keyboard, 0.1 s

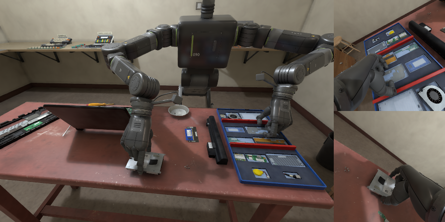R -76 370 305, 0 100 -2, -18 -2 -98, 45, tips 15 7 124, 15 88 126, 6 45 63, -10 42 56, -22 42 51. L 360 387 452, -24 95 19, 11 -16 98, 25, tips 16 -19 106, 16 -74 107, 6 -43 74, -10 -40 66, -21 -39 59. Base. Camera 399, -1 54 84, 100 2 0

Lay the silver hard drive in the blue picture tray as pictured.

R> d8 r7 w14 x15
